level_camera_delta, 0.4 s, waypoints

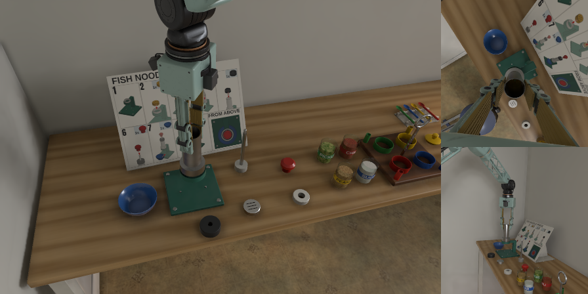R -55 562 599, 0 100 0, 37 0 93, 49. Camera 802, 2 70 71, 100 -3 0

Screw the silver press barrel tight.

R499500500499525501487
